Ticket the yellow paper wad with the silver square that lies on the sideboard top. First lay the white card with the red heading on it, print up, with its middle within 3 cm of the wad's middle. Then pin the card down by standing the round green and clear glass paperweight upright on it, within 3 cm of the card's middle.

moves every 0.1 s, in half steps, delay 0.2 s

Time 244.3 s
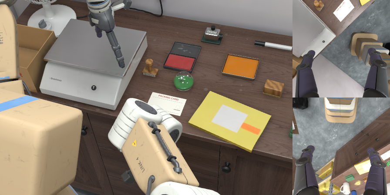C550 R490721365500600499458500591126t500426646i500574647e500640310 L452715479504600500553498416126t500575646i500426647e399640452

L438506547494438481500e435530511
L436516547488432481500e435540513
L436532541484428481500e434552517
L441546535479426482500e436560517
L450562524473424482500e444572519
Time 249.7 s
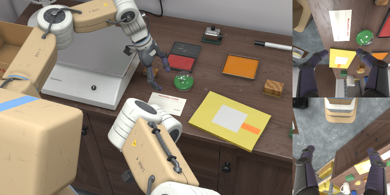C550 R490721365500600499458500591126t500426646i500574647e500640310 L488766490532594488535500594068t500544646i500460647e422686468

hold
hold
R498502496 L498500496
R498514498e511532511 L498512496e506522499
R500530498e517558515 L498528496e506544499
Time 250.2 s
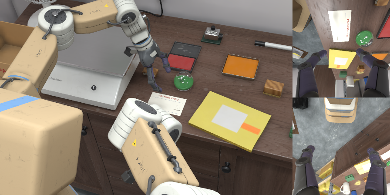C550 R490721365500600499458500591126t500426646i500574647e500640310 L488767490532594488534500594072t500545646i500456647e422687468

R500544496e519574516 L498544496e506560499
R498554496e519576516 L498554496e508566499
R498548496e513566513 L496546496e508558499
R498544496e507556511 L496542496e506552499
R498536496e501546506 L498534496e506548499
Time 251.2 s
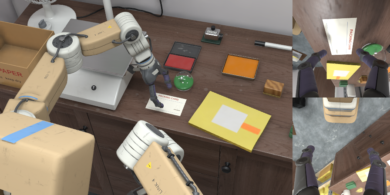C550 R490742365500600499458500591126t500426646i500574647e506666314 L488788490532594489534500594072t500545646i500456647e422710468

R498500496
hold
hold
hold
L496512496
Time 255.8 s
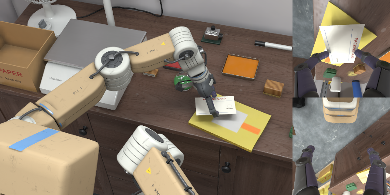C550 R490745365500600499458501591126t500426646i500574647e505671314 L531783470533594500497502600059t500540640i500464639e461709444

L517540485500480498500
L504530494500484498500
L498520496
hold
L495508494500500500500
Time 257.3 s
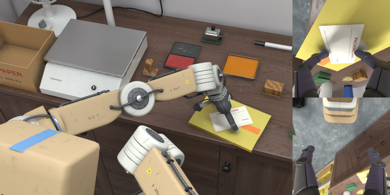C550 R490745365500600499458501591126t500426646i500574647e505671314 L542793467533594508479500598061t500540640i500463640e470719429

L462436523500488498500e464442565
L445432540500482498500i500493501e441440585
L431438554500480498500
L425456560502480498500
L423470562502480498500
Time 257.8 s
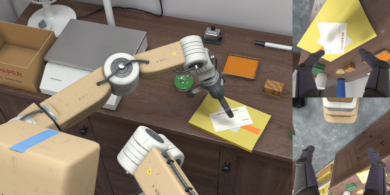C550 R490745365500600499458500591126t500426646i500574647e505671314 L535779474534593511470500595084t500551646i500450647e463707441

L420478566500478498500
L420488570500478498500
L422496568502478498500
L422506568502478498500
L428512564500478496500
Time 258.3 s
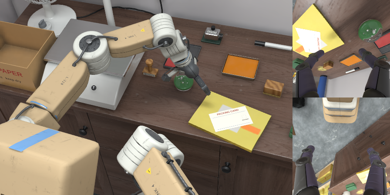C550 R490745365500600499458500591126t500426646i500574647e505671314 L515773492533592518452500588085t500551646i500450646e444703459

L442522551500478496500
L459528535502480498500
L479520514502486500500
hold
hold
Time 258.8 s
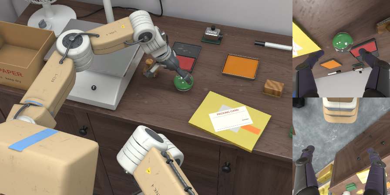C550 R490745365500600499458500591126t500426646i500574647e505671314 L501779506531592525437500578085t500551646i500450646e431706466

L498496496
L498500498
L504518500
L510540505
L513552509
L515552509
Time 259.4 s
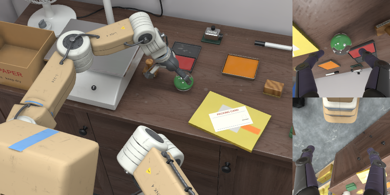C550 R490745365500600499458500591126t500426646i500574647e505671314 L501781506531592526436500577085t500551646i500449646e431708466

L513542507
L508528505
L504512502
hold
L498496496
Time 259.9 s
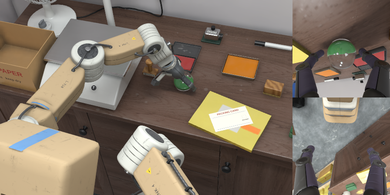C550 R490745365500600499458500591126t500426646i500574647e505671314 L505794509531592526436500577085t500551646i500449646e439715462

Lt500493499i500506500
Lt500487492i500513492
Lt500487491
Lt500493493
Lt500498499i500501500
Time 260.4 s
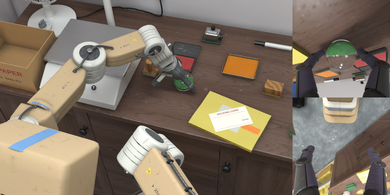C550 R490745365500600499458500591126t500426646i500574647e505671314 L505794509531592526436500577074t500545644i500455645e439715462

Lt500492501i500513500
Lt500484499i500524497
Lt500479496i500531493
L498492496t500479495i500530492
L498480496t500479494
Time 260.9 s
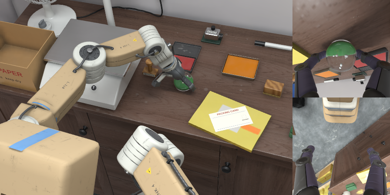C550 R490745365500600499458500591126t500426646i500574647e505671314 L505794509531592526436500577062t500540640i500461641e439715462

L496466496
L496450496
L497442494
L498454496
hold
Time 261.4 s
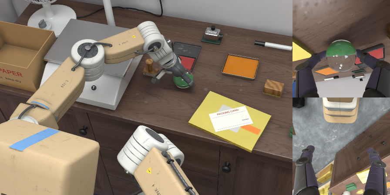C550 R490745365500600499458501591126t500426646i500574647e505671314 L505788509531591526436500577061t500539641i500462641e438711463

hold
hold
L516488471
L537482447
L558480425
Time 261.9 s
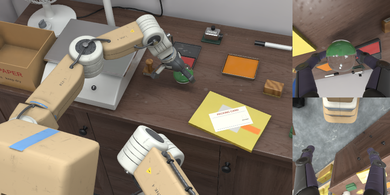C550 R490745365500600499458501591126t500426646i500574647e505671314 L505784510531592526436500577061t500539641i500462641e438710463

L568482411
L572484406
L572488408
L572494408
L572500408
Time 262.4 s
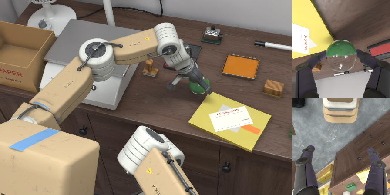C550 R491745365500600499458500591126t500426646i500574647e505671314 L520781492531592526436500577061t500539641i500462641e448709457

L565510415
L552520428
L537528447
L521528466
L507522483
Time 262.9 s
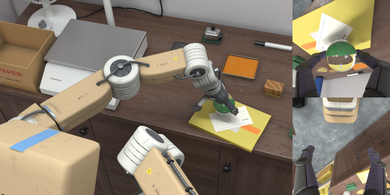C550 R490745365500600499458500591126t500426646i500574647e505671314 L538784471531592526436500577061t500539641i500462641e464711440

L499514490
L494504496
hold
hold
hold
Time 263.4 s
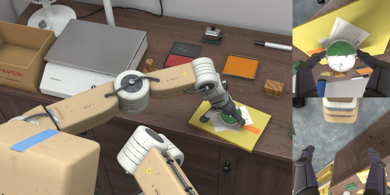C550 R490745365500600499458501591126t500426646i500574647e505671314 L541790467531592526436500577061t500539640i500462641e469715432

hold
Lt500484496i500523494
Lt500495499i500508499
Lt500501502i500499502
L493490493t500503504i500497505
L491486493t500504504i500496505
L489480491t500511504i500488504
L483466487t500512502i500490501
L479446484t500507501
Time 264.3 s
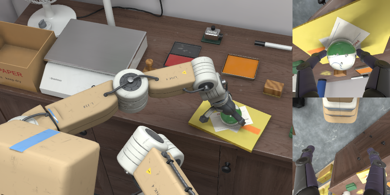C550 R490745365500600499458500591126t500426646i500574647e505671314 L541789467531591526436500577069t500543644i500458645e468715434

L477422482e480450526
L479408482
L483410487
L489420491
L493450493
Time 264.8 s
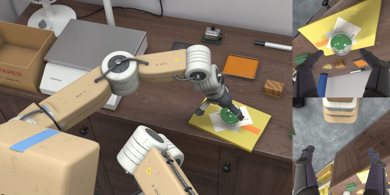C550 R490745365500600499458500591126t500426646i500574647e505671314 L537775464531591526436500577088t500553646i500448647e463705442

hold
hold
hold
hold
hold
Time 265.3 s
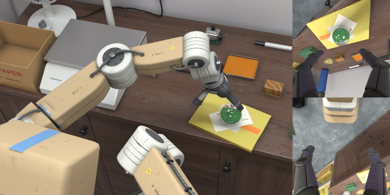C550 R490745365500600499458500591126t500426646i500574647e505671314 L536764463531592526436500577088t500553646i500448647e462699441

R498498496 L496496498
hold
hold
hold
hold
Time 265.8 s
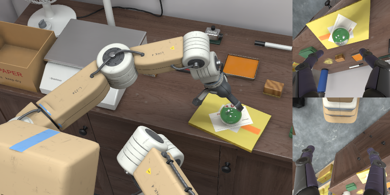C550 R490745365500600499458500591126t500426646i500574647e505671314 L536764463531592526436500577088t500553646i500448647e462699441

hold
hold
hold
hold
hold
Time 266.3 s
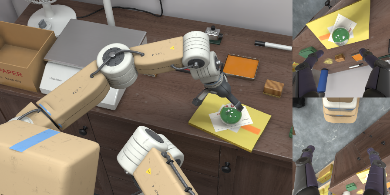C550 R490745365500600499458500591126t500426646i500574647e505671314 L536764463531592526436500577088t500553646i500448647e462699441

done
